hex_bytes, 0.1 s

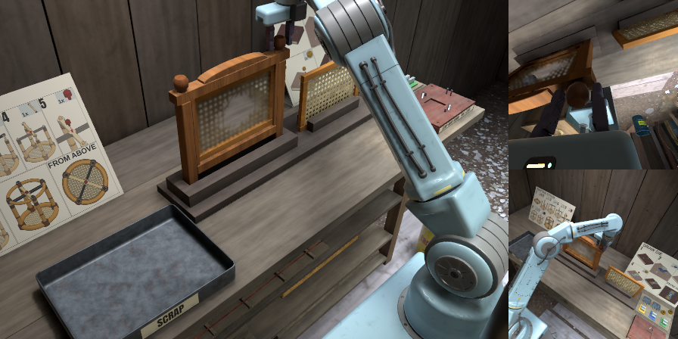R 76 470 1059, -2 100 -1, 80 2 60, 43. Base. Camera 779, 0 63 78, 100 0 0

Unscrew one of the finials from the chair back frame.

7C97FB7FB7FA7F1AC2686800800800
